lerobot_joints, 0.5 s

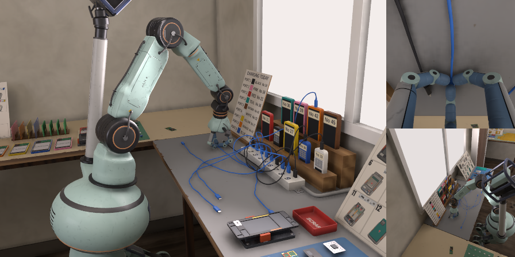R joints -12 16 115 17 37 -148, 402 146 0, 1 23 -97, -83 54 12, 8, tips 0 -10 131, 10 7 132, -11 6 129. Torso joints 177. Base. Camera -208 -1157 515, 34 89 -29, 93 -37 -4
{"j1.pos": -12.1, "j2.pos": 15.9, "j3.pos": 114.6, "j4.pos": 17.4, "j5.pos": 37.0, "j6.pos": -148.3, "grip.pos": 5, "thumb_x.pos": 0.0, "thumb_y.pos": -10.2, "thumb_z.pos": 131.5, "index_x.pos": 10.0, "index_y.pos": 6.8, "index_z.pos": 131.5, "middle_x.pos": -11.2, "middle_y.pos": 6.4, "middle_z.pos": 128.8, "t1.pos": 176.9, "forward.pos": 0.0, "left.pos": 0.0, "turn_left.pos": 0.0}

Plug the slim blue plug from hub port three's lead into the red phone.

{"j1.pos": -12.2, "j2.pos": 12.4, "j3.pos": 113.3, "j4.pos": 15.7, "j5.pos": 41.6, "j6.pos": -145.9, "grip.pos": 2, "thumb_x.pos": 0.0, "thumb_y.pos": -6.9, "thumb_z.pos": 131.1, "index_x.pos": 6.4, "index_y.pos": 3.8, "index_z.pos": 130.1, "middle_x.pos": -10.1, "middle_y.pos": 5.8, "middle_z.pos": 130.8, "t1.pos": 176.9, "forward.pos": 0.0, "left.pos": 0.0, "turn_left.pos": 0.0}
